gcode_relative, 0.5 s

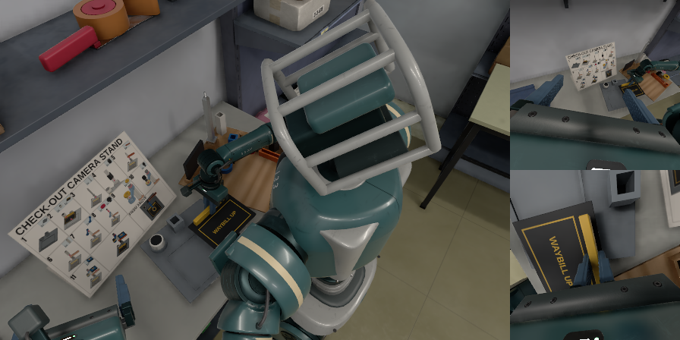R 405 15 71, 1 17 -99, 100 -3 0, 13. L 209 432 538, 80 -34 -50, -45 -88 -14, 110. Base. Camera -97 400 1039, 39 -49 -78, -79 -62 -1

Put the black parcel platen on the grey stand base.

T1 G91 G1 X-14.0 Y92.8 Z-16.9 A0.1 B0.0 C-3.3 S8.7
